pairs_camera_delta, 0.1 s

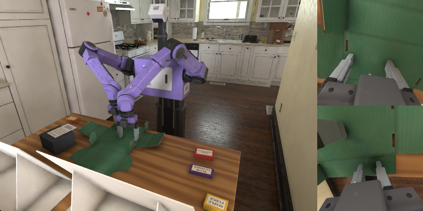R -215 104 1138, 14 92 36, -94 1 33, 30. L -156 160 1037, 1 92 40, -95 -11 28, 80. Base. Camera 582, -1 -91 -41

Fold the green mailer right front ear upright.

R: position x=-2 y=+2 z=-2 rotation rx=-0.1 ry=+0.1 rz=-0.1 | L: position x=+0 y=+12 z=+6 rotation rx=+0.3 ry=+0.0 rz=+0.0 | base forward=+0 left=+0 turn_left=+0.0
